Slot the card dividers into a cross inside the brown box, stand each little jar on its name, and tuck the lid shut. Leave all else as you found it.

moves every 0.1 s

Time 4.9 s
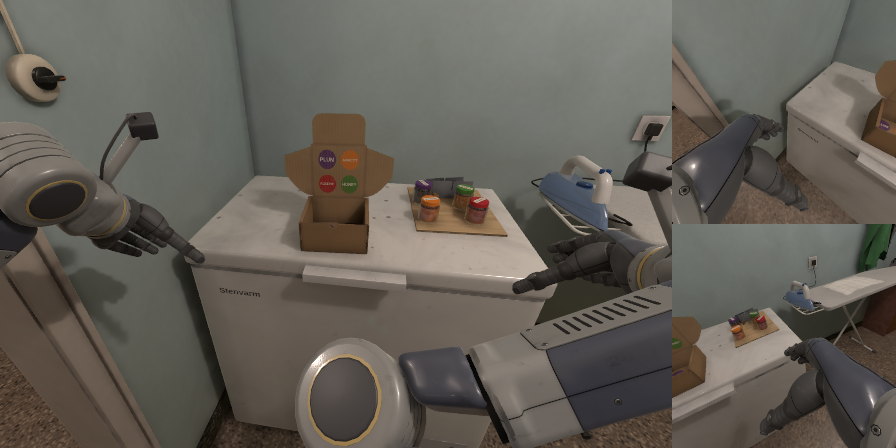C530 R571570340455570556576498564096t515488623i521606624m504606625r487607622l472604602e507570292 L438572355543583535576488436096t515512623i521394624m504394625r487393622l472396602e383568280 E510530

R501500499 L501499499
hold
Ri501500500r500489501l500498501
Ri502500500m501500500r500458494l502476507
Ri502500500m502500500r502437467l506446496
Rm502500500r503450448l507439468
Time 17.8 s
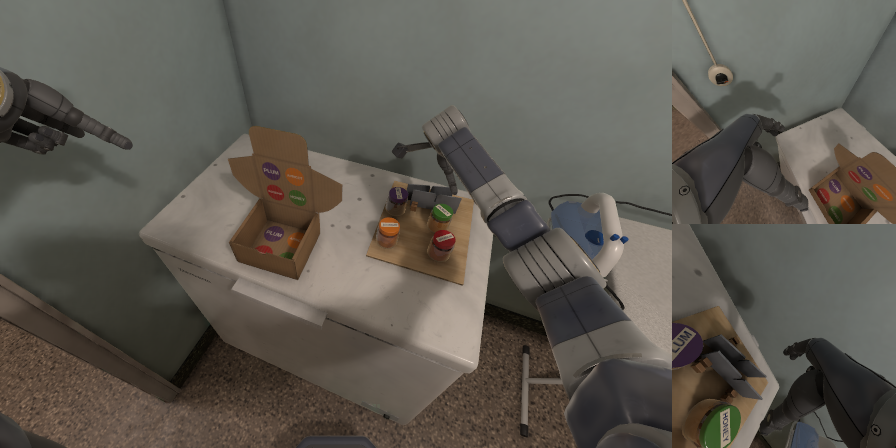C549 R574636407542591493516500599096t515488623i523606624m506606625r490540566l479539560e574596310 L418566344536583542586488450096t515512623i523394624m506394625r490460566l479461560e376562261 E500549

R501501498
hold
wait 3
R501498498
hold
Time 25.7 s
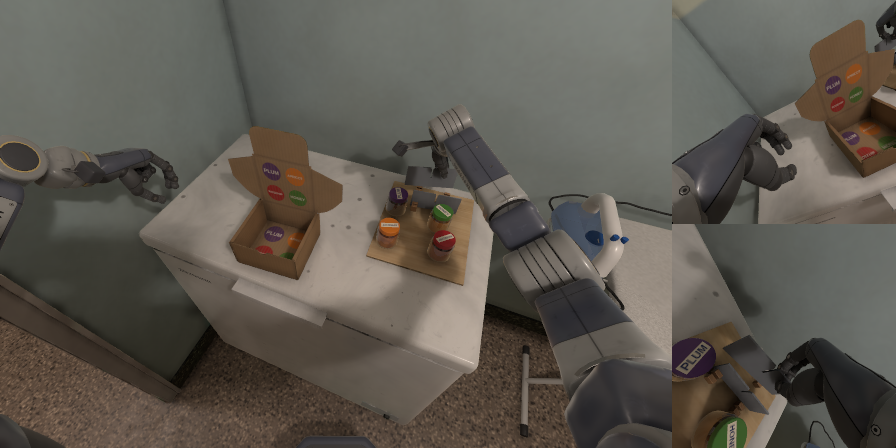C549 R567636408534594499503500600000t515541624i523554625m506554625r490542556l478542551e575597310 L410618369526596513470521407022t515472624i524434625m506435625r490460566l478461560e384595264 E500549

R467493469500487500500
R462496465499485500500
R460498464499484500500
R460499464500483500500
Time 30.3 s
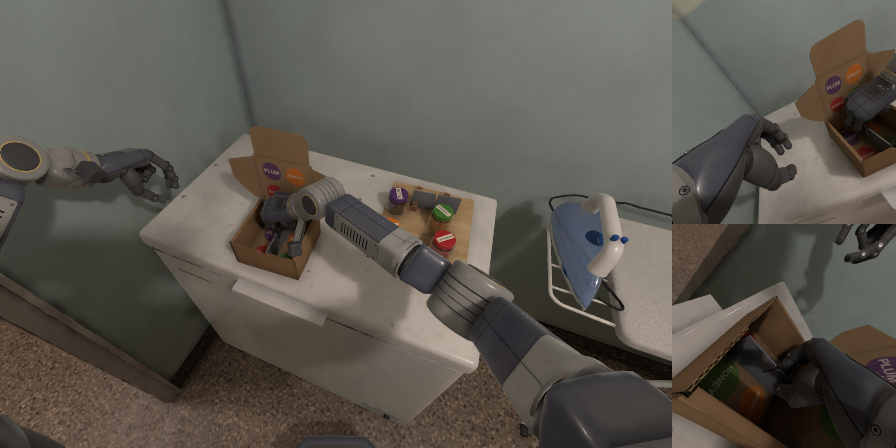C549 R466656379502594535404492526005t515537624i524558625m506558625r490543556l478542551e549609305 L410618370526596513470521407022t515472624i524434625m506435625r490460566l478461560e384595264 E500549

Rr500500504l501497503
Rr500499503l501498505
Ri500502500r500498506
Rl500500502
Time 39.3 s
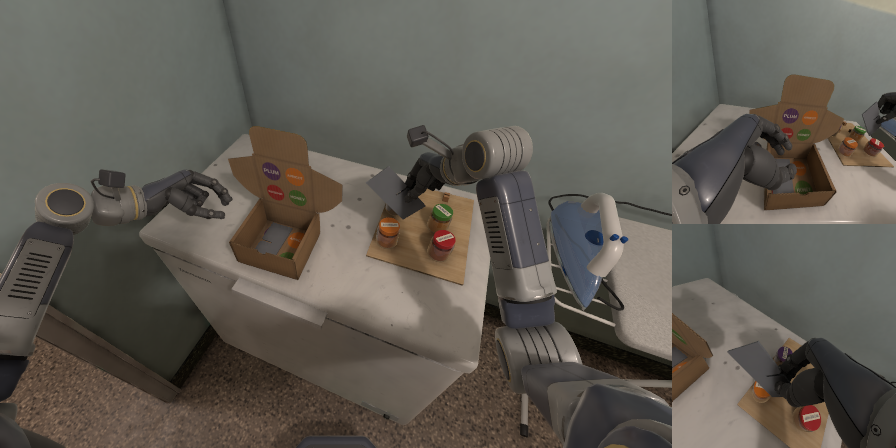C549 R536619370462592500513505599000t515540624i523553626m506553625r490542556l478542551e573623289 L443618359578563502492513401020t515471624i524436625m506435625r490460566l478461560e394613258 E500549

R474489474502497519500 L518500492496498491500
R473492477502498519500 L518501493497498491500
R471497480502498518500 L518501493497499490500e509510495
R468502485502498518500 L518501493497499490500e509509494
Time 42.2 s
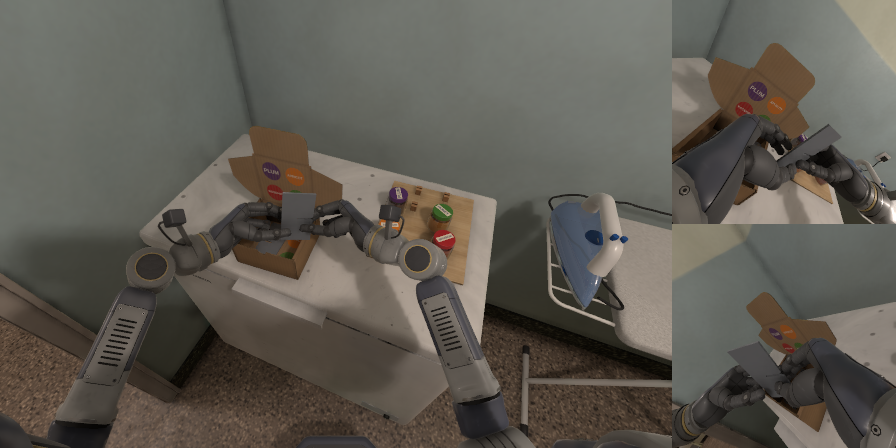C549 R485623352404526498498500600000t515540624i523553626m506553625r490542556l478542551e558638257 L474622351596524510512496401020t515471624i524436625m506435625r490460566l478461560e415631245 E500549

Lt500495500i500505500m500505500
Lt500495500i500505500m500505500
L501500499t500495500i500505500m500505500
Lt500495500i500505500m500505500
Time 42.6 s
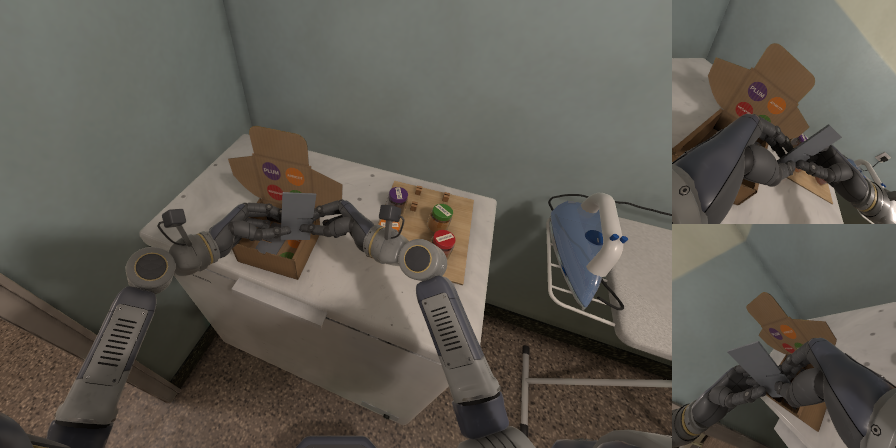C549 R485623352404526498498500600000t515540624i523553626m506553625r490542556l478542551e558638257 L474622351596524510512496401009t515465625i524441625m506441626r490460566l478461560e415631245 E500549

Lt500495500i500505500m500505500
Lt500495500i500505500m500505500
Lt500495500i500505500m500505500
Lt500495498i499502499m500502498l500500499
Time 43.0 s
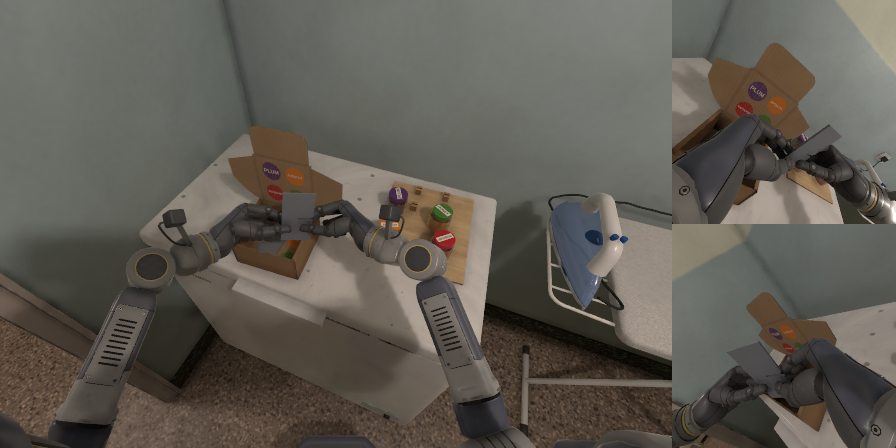C549 R485623352404526498498500600000t515540624i523553626m506553625r490542556l478542551e558638257 L474622351596524511512496401000t515461625i524446626m506446626r490460566l478461560e415631245 E500549

Lt501488495i498505497m500505496r500500498l501499498
Lt502481492i498508496m500508495r500500497l501500497
Lt502481492i498509496l501500497
Rt502514495i498491496m500493496r500501500 Lt502481492i498510496m499509496r500500497
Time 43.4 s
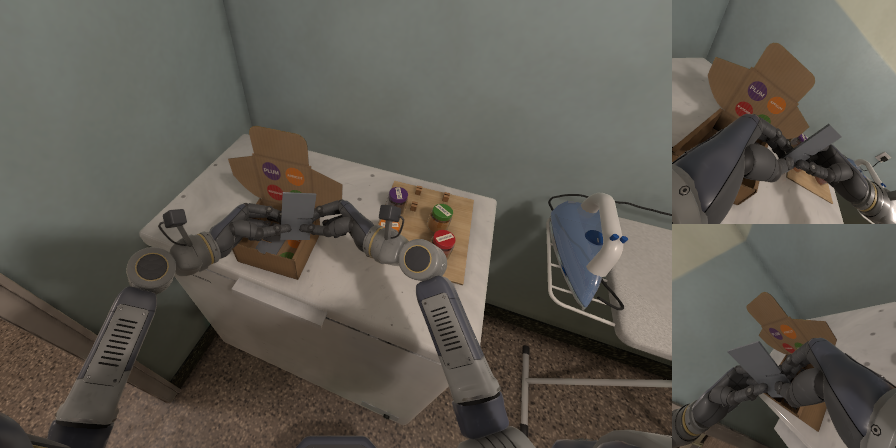C549 R485623352404526498498500600000t515540624i523553626m506553625r490542556l478542551e558638257 L474622351596524510512496401000t515459624i524446625m507446625r491460563l479461557e416631245 E500549

Rt501505499i499497499m500498499 Lr500500497l501500497
Rt500499500i500501500m500501500r500499500
Rt500498500i500502500m500502500r500499500 Lr499500497l500500498
Rt500497500i500503500m500503500 Ll500500498
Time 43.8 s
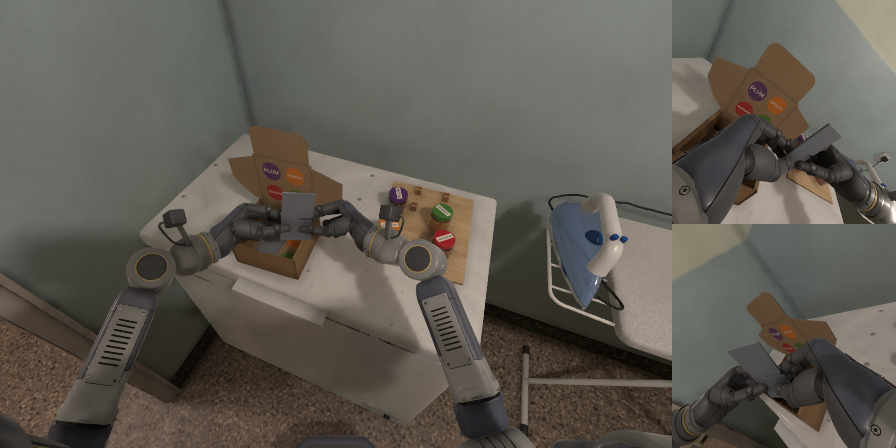C549 R485623352404526498498500600001t515538624i523554626m506554625r490542556l478542551e558638257 L474622351596524511512496401000t515459624i524447625m506446625r491460560l479461554e416631245 E500549

Rt500497500i500504500m500504500 Lr500499497
Rt500491500i500510500m500509500r500500503l500499501
Rt500493500r500499504l501498505 Lr500499498l500499499
Rr500499507l500499504
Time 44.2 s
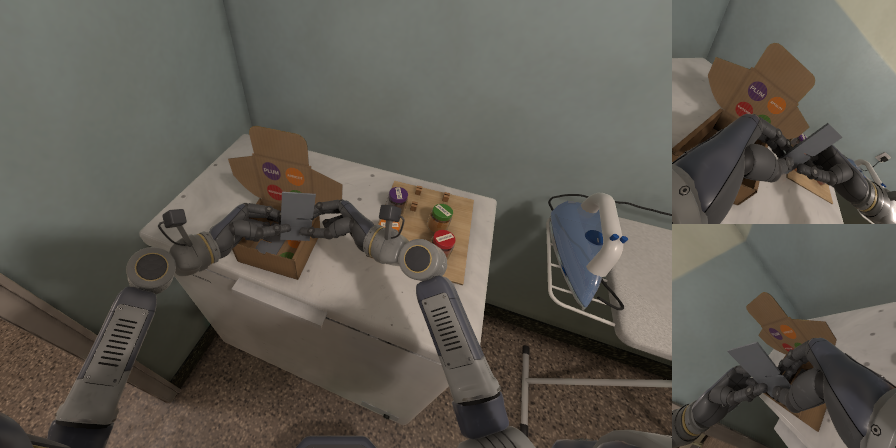C549 R485623352404526498498500600017t515531624i523563626m506562625r490541559l478540553e558638257 L474622351596524510512496401000t515459624i524447625m506446625r491459557l479461552e415631245 E500549

Rl500499503
Rr500500504l500500502 Lr500499499l500499499
hold
Rr500500502l500500502
Lr499498499l500499499
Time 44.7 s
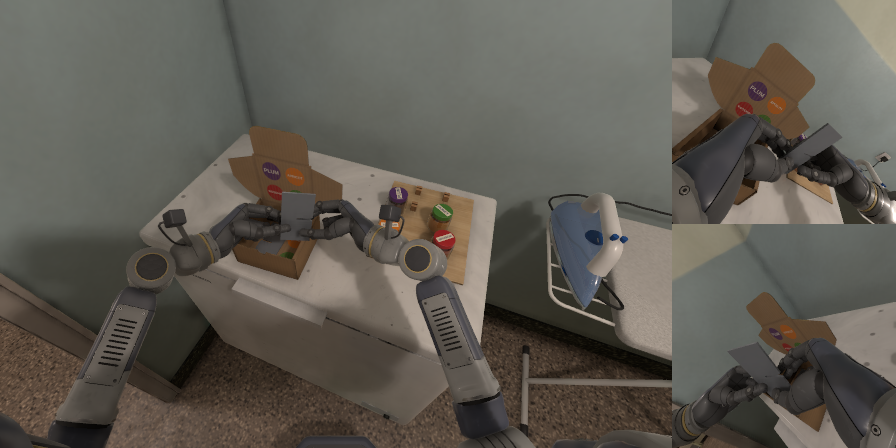C549 R485623352404526498498500600020t515529624i523565626m506564625r490540566l478540558e558638257 L474622351596524510512496401000t515459624i524447625m506446625r490458556l478459551e415631245 E500549

Rl500500502
R501499499
R507498499l501500501
R514495499l501499501
R525493498 L500499499
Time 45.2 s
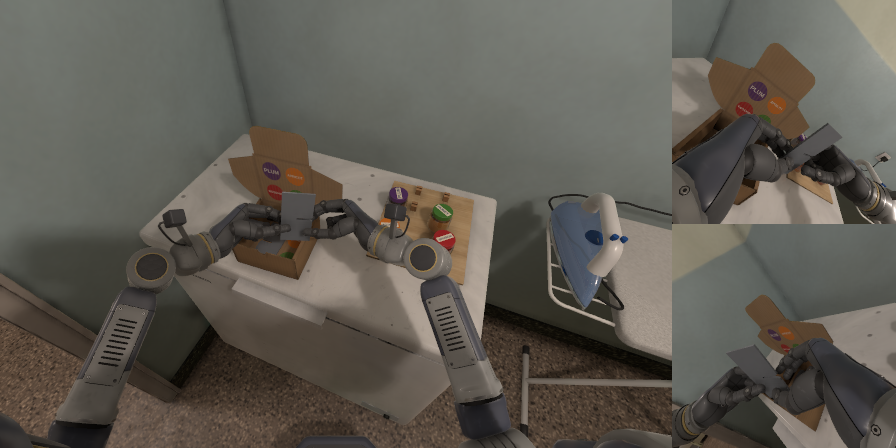C549 R488622352404526498498500600020t515529624i523565626m506564625r490540566l479539559e558638257 L474622351596524510512496401000t515459624i524447625m506446625r490457556l478458550e416631245 E500549

R535491499 L500499500501500502500
R540494501500500497500 L499500502501502506500
R541498503500502493500 L497500505501503510500
R542505505499504489500 L495500508502504514500
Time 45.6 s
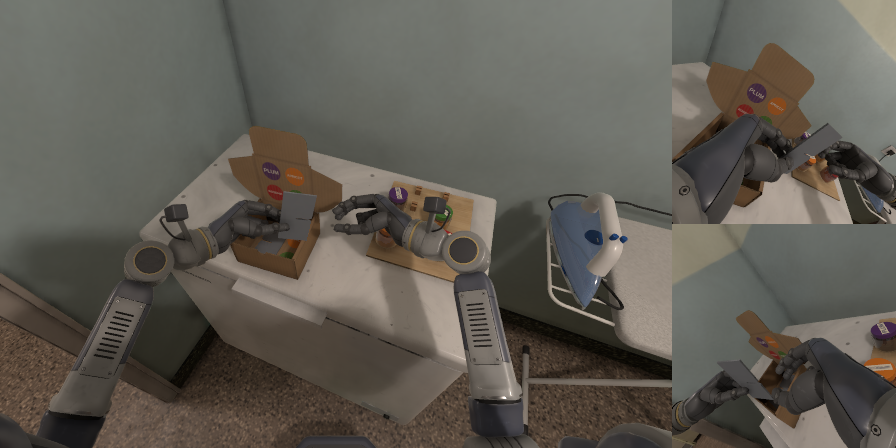C549 R504620353405531500500500600020t515529624i523565626m506564625r490540566l479539560e559638256 L473622352594532508510498400000t515459624i524447625m506446625r490457556l478458550e411629248 E500549

R541511507498505486500 L495500509503504516500e474479523
R541513508497505484500 L495501509503505517500
R542513507497506483500e511497510 L495501508502505518500
R542514507497506483500 L496500508502504518500
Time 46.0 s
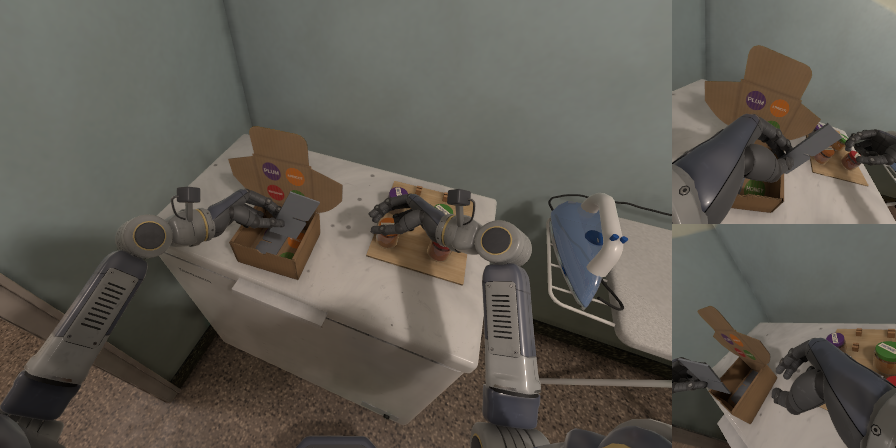C549 R523626357415553506509503600020t515529624i523565626m506564625r490540566l479539560e562638259 L470624356583556503502503400000t515459624i524447625m506446625r490457556l478458550e400619258 E500549

R541514508498506483500 L496499509503504517500
R541514508498506483500 L495500509503505517500
R541514508497506483500 L495501509503505517500
R540514508497506483500 L496501509502504517500
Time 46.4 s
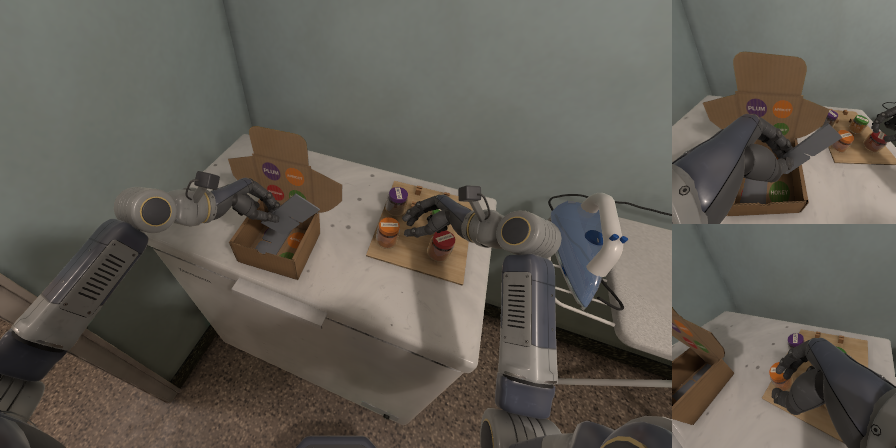C549 R542634362432573511519503598020t515529624i523565626m506564625r490540566l479539560e565636263 L467625361566575500493506400000t515459624i524447625m506446625r490457556l478458550e395610268 E500549

R540514508498506483500 L496501509502504518500
R539514508498506484500 L496501508503505518500e494476522
R536514507498505485500 L496501508503505517500e496476521
R527510505498504488500 L496501508503504517500
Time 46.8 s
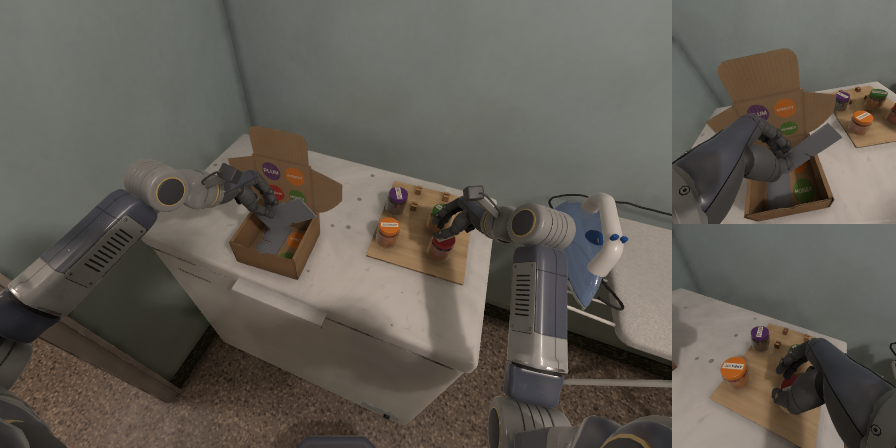C549 R560641366453587513527500596020t515529624i523565626m506564625r490540566l479539560e568635266 L464626365543590499485506401000t515459624i524447625m506446625r490457556l478458550e392600277 E500549

R517506503499503493500 L496502508502504517500
R508502501500501496500 L496502508502505517500
R503500499 L496502509503505518500
R500499499500500500500 L497502508503505518500
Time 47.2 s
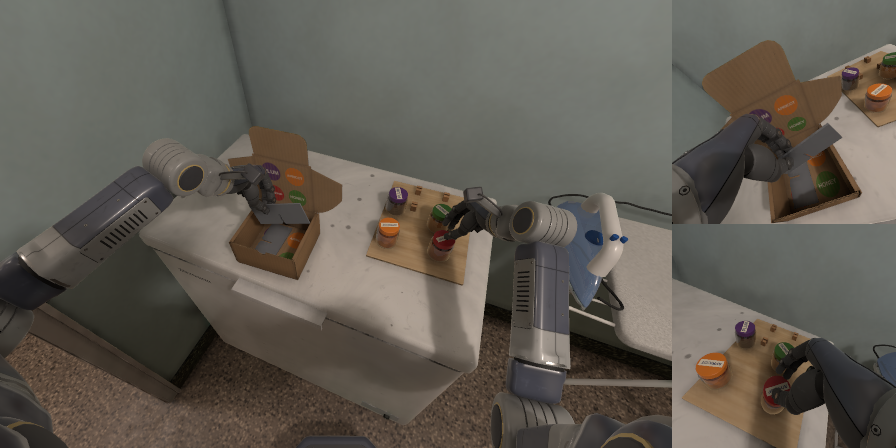C549 R565643367460591513530499596020t515529624i523565626m506564625r490540566l479539560e569634267 L461628369517598500476504403000t515459624i524447625m506446625r490457556l478458550e393592286 E500549

L497503508502504517500e506481518
L496504507502504515500
L497505506502503512500
L499506503502502507500
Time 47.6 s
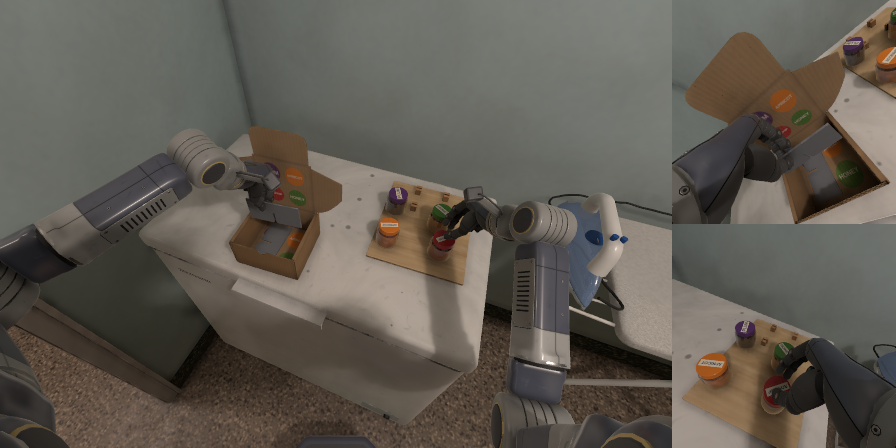C549 R565643367459590513530500595020t515529624i523565626m506564625r490540566l479539560e569634267 L459630373495600502470500405000t515459624i524447625m506446625r490457556l478458550e396585292 E500549

L499506500501501503500
hold
hold
hold
Rt500499500i500502500
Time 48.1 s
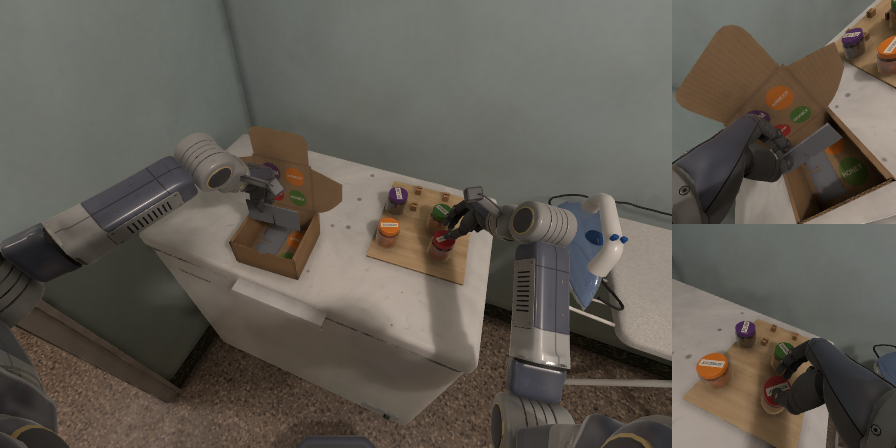C549 R565643367459590513530500595020t515529624i523565626m506564625r490540566l479539560e569634267 L458632373492600503469500405000t515459624i524447625m506446625r490457556l478458550e397586293 E500549

Rt500491502i500512502m499493494
Rt500476502i497526502m499481477
Rt500466500i493533499m500482462
Rt500469497i493527496m501490462
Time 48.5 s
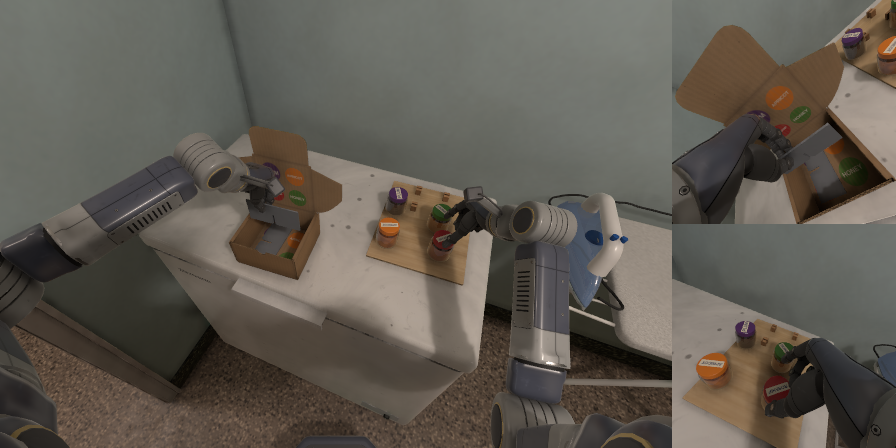C549 R565643367459590513530500595054t515501626i519596627m506544593r490540566l479539560e569634267 L458632373492600503469500405000t515459624i524447625m506446625r490457556l478458550e397586293 E500549

Ri495515496m501499476
Rm500500489
Rm500499494
Rm500499497
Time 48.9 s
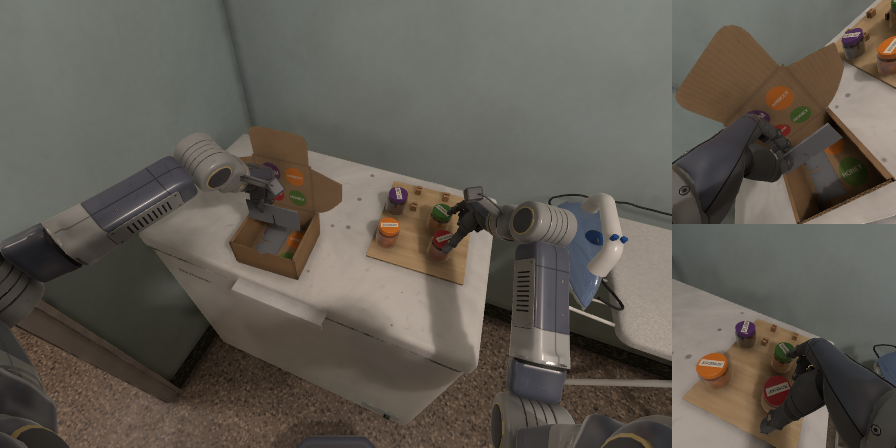C549 R565643367459590513530500595070t515488623i516604624m506544575r490540566l479539560e569634267 L458632373492600503469500405000t515459624i524447625m506446625r490457556l478458550e396586293 E500549

hold
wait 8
R500495498 L494499500
R499489498t500502501i499499501 L486499502
R493484497501498499500t501505502i500494502m500500499l500500499 L475498504501500500500
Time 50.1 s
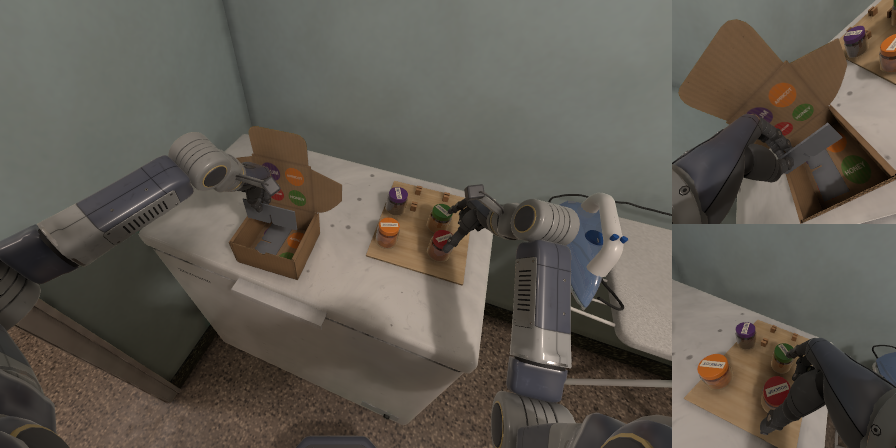C549 R564641367459590513530500595070t515489623i515604624m506544575r490540566l479539560e569634268 L455632374492600503469500405000t515459624i524447625m506446625r490457556l478458550e395586292 E500549

R485482495501494498500t501502500i500499500m500500499l500501500 L465498506e488496488
R473487492501490497500i500501500m501500500 L460498507501500500500
R463493490502486496500m500500501 L458497508502500500500
R458498488502484495500t500499500 L459497508
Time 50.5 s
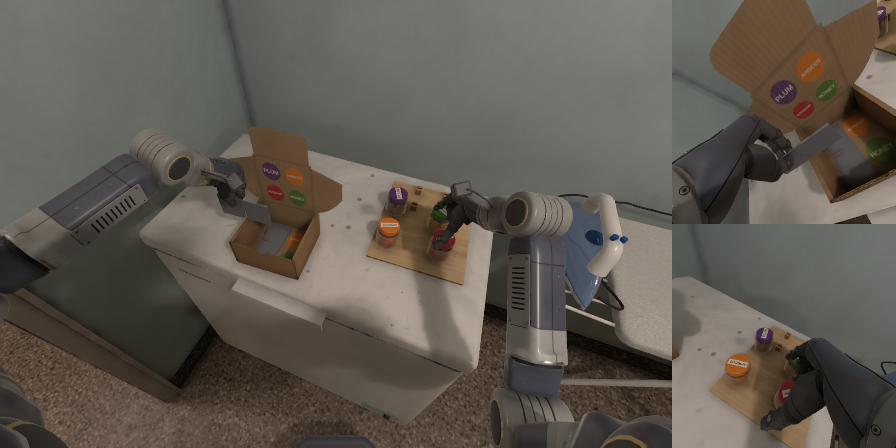C549 R554635364462592510516496599066t516491623i515602625m507544574r490540566l479540560e569634269 L439631377492600505469502405000t515459624i524447625m506446625r490457556l478458550e390585285 E500549

R457499487502483495500l500499500 L459497508501500500500e492498489
R457499487502483496500 L459497507502500500500e493499490
R456500488502484496500 L460498507e495500492
R456500488502484495500 L468505506e498503495
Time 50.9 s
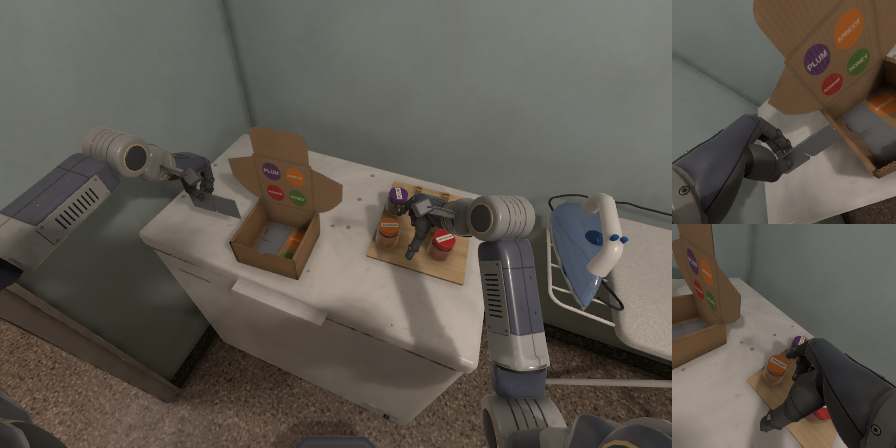C549 R534635358467594504490493599067t516491624i515603625m506544575r490540566l479539560e566635268 L420630380492599506469504405000t515459624i524447625m506446625r490457556l478458550e387585280 E500549

R457499487502483495500 L477512504501500500500e500506497
R458499487502483495500 L488522502
R457499488503484496500 L496528500
R457499488503484496500 L500531499
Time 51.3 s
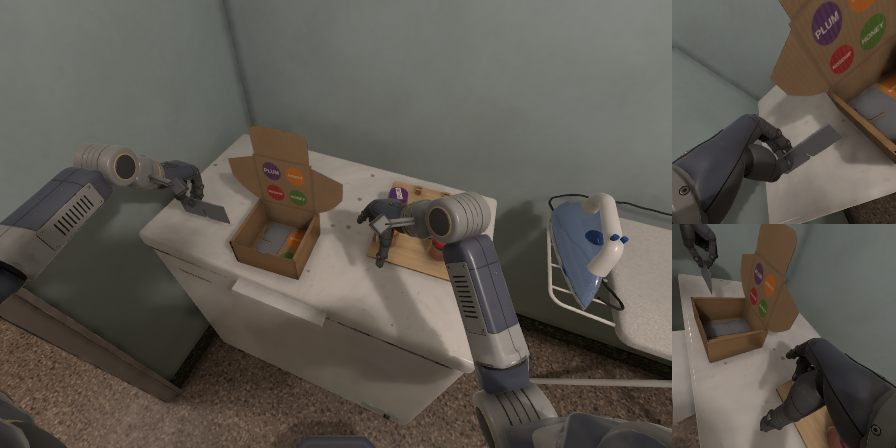C549 R515635352475597500465491593067t516491624i515603625m506544575r490540566l479539560e565634271 L414639382492599507469504405000t515459624i524447625m506446625r490457556l478458550e388589279 E500549

R457500487502483495500e499493516 L501529499
R458500490502483495500 L501521499
R459501495502484496500 L501513499t503482493m499509495
R462502505502484496500 L502506499
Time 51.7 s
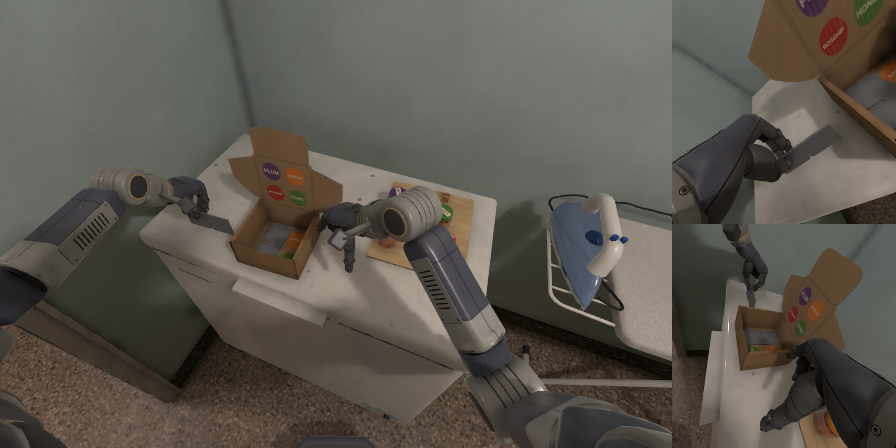C549 R497636348483598497441492581067t516491624i515603625m506544575r490540566l479539560e563630280 L413649382492599507469504405000t515459624i524447625m506446625r490457556l478458550e390595278 E500549

R464503515502483496500
R466505523502483496500 L501499499
R467506527503484496500
R467506528503484496500
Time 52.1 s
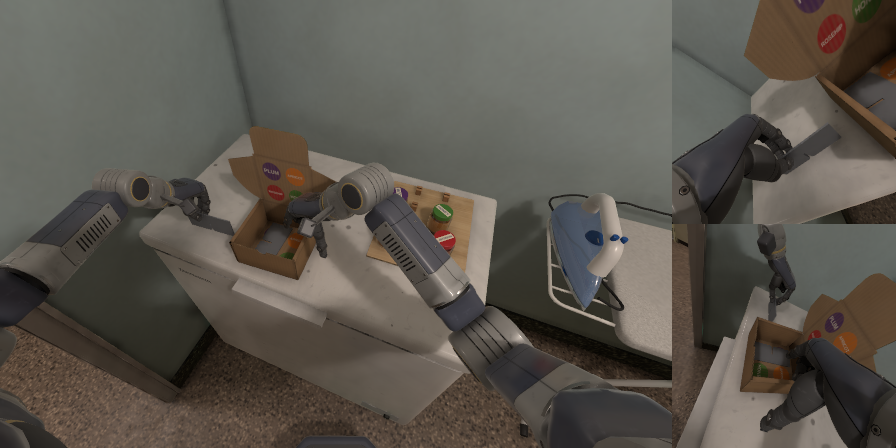C549 R481638357491600497422495563067t516491624i515603625m506544575r490540566l479539560e557621295 L414650382492599507469504405000t515459624i524447625m505447625r490457556l478458550e390595278 E500549

R467505528503484496500
R469505527503485496500
R472505525503486496500
R479503518502489498500
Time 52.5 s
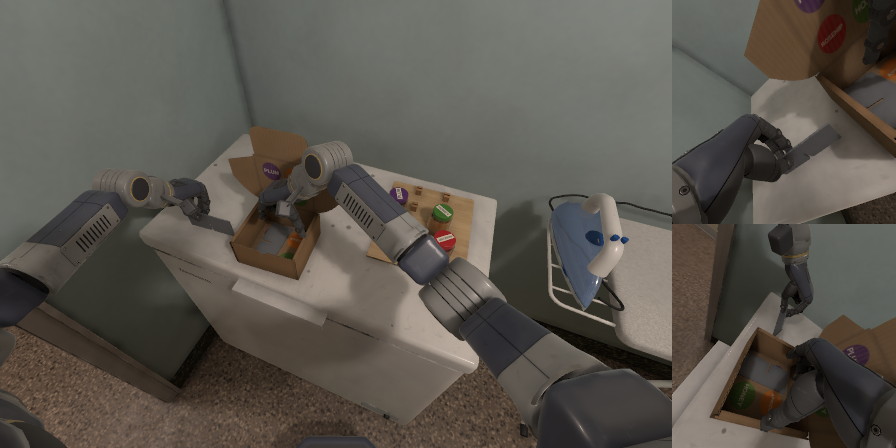C549 R467641369499600499409500542067t516491624i515603625m506544575r490540566l479539560e544606306 L414650382492599507469504405000t515459624i524447625m505447625r490457556l478458550e390595278 E500549

R487501511502493499500
R495500505
hold
hold
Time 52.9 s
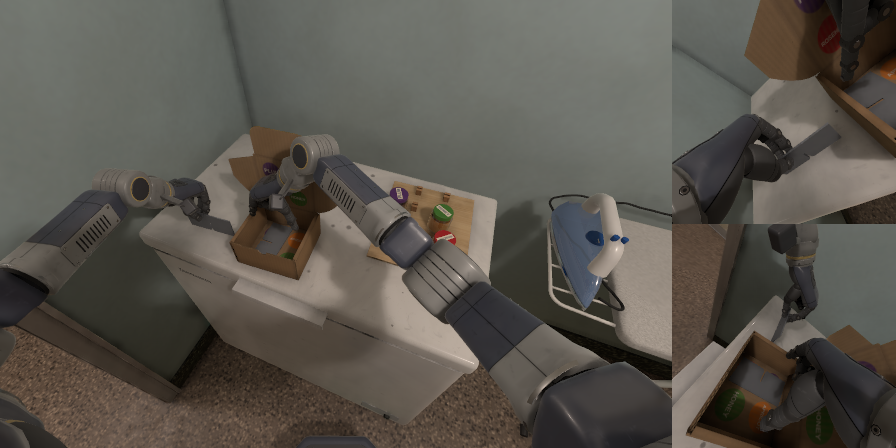C549 R463642372500600500407500536067t516491624i515603625m506544575r490540566l479539560e540602308 L414650382492599507469504405000t515459624i524447625m505447625r490457556l478458550e391595278 E500549

hold
hold
hold
hold
R502500499
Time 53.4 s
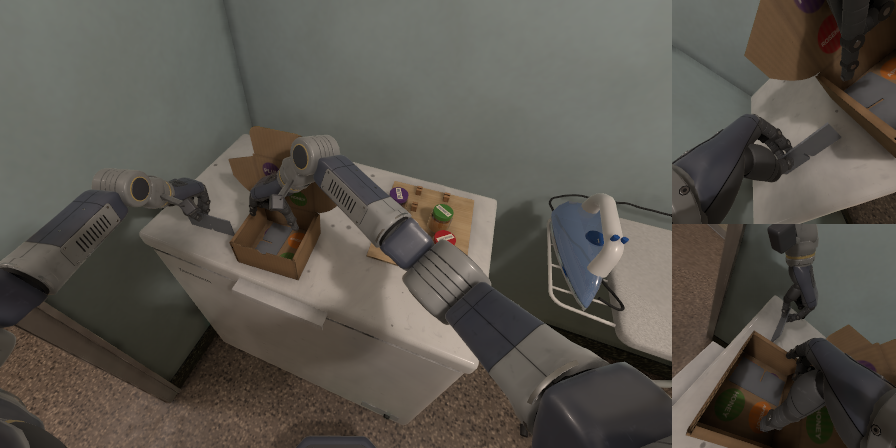C549 R463642372500600501407500537067t516491624i515603625m506544575r490540566l479539560e540602308 L414650382492599507469504405000t515459624i524447625m505447625r490457556l478458550e391595278 E500549

hold
hold
hold
R500503499500499500500 L501500499
R500508499 L501502498499500500500
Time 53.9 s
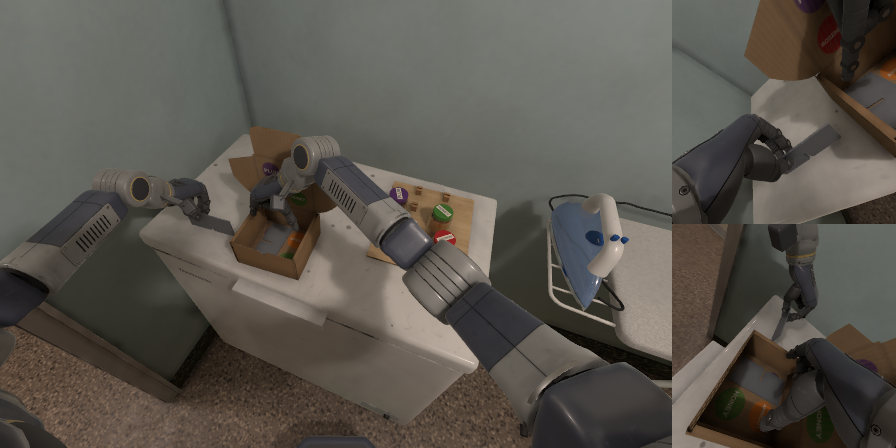C549 R463643372500600500407500536067t516491624i515603625m506544575r490540566l479539560e539602308 L414650382492599507469504405000t515459624i524447625m505447625r490457556l478458550e391595278 E500549

R500516499500499500500 L502505498498500499500
R500524498 L502506499498501499500t502482493i497511496
R500528498500499500500 L502505499m500508497
R501528499 L501504498
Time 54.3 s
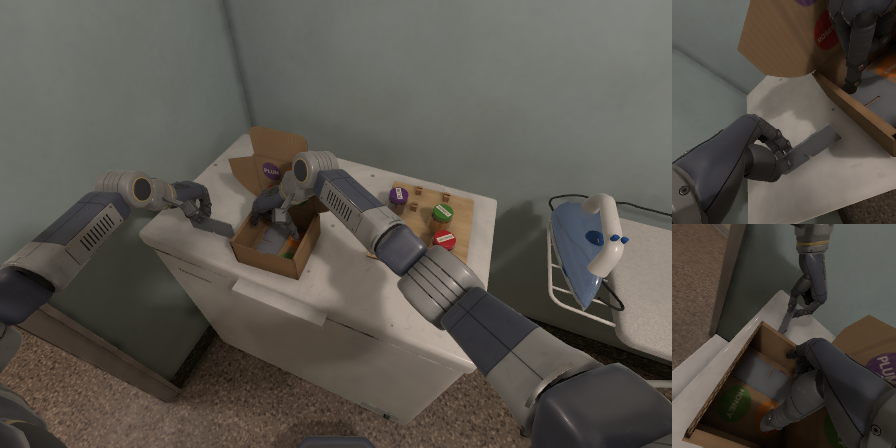C549 R462653372500600500406500535067t516491624i515603625m506544575r490540566l479539560e538604307 L414653382493600505468502405000t515460624i523447625m505447625r490457556l478458550e392596279 E500549

R501525498 L501503498
R501520498 L501503499e501498503
R501515499 L501503499
R501511499 L501503499
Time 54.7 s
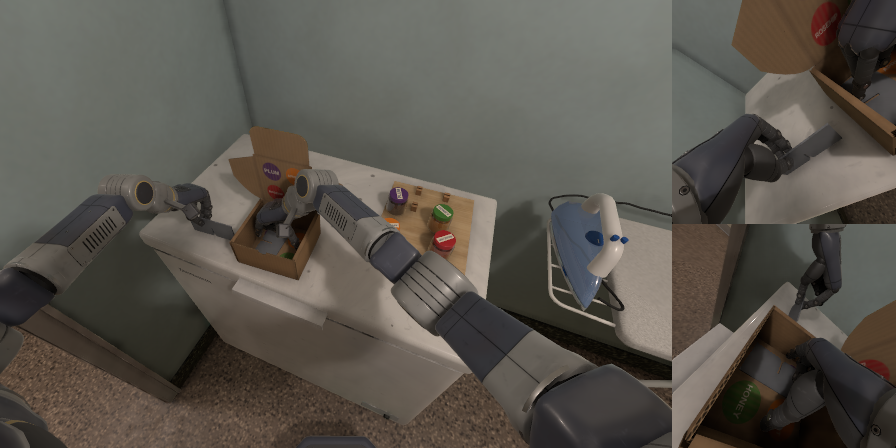C549 R462662373500600500406500535067t516491624i515603625m506544575r490540566l479539560e535605305 L414655382493600505468502405000t515460624i523447625m505447625r490457556l478458550e392596279 E500549

R501507498
R501504498 L501501499
hold
Lt501486495i499508497m500506497
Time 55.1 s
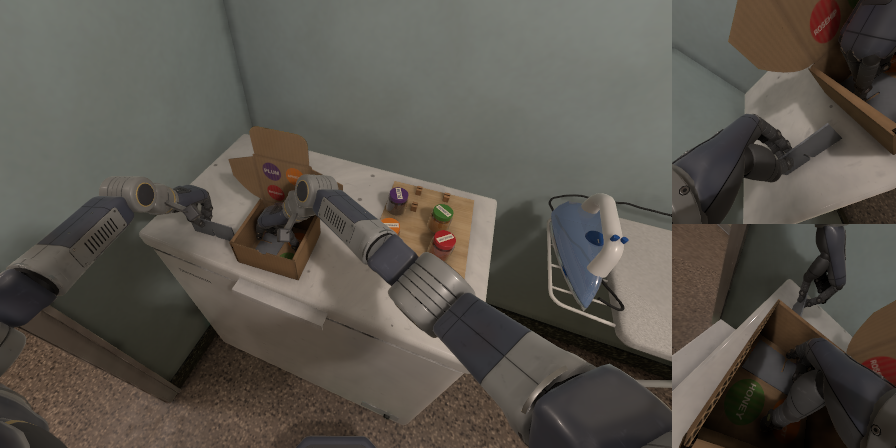C549 R462665372500600500406500535067t516491624i515603625m506544575r490540566l479539560e535605305 L414656382493600505468502405000t515460624i523447625m505447625r490457556l478458550e392596279 E500549

Lt500495499i500503499m500502499
R502499499 Lt500501500i500499500m500499500
Lt500502500i500498500m500498500
Lt500503500i500497500m500497500
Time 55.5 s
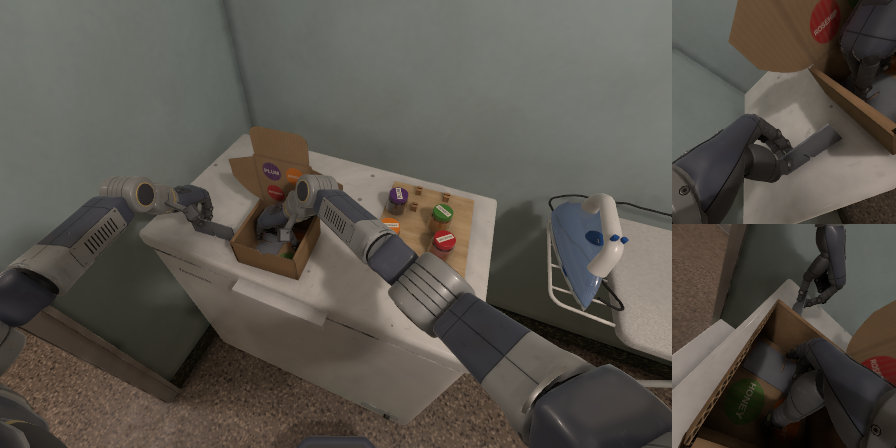C549 R462665373500600500406500535067t516491624i515603625m506544575r490540566l479539560e535605305 L414656382493600505468502405002t515462625i523445626m505445626r490457556l478458550e392596279 E500549

Lt500504500i500496500m500496500
Lt500506500i500493500m500493500r500502504l500502504
Lt500504500l500501503
Li500497500m501497500r500502507l501502505
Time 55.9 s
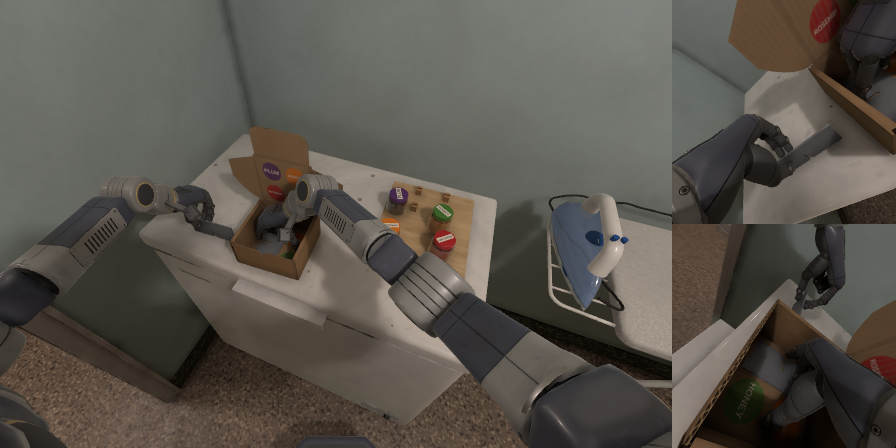C549 R462665373500600500406500535067t516491624i515603625m506544575r490540566l479539560e535605305 L414656382493600505468502405013t515467625i523439626m505439626r490458559l478460553e392596279 E500549

R501499498 Lr500500504
Lr500500504l500500502
Ll500500502
Lr500500502
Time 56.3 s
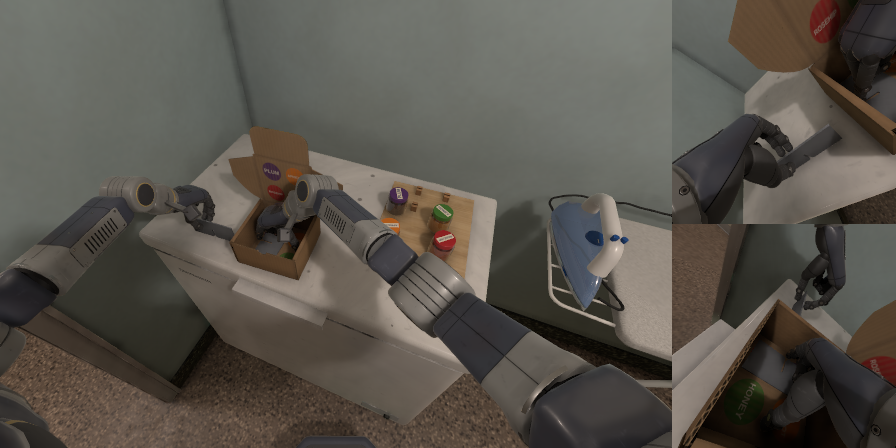C549 R462665373500600500406500535067t516491624i515603625m506544575r490540566l479539560e535605305 L414656382493600505468502405015t515468625i523438626m506438626r490459564l478460557e392596279 E500549

Lr500500502l501500502
Ll501500502
Lr500501501
hold
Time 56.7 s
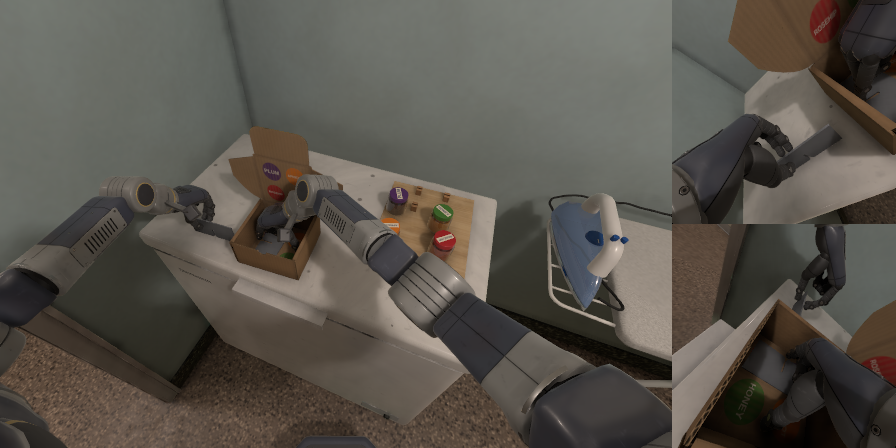C549 R462665373500600500406500535067t516491624i515603625m506544575r490540566l479539560e535605305 L414656382493600505468502405015t515468625i523438626m506438626r490459566l479461559e392596279 E500549

hold
R501498498
hold
hold
